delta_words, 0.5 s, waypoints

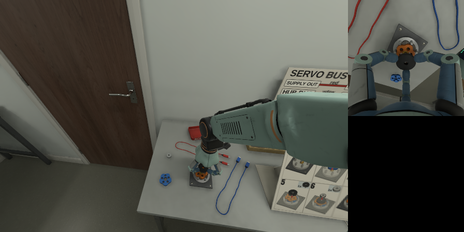R 124 549 286, 0 100 0, -13 0 -99, 38, tips 0 -27 132, 23 13 132, -23 14 132. Base. Camera 625, 0 66 75, 100 0 0

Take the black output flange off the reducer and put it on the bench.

R left 79 up 6 away 46 tipnear 1 close 14t500504498i496497498m504497498
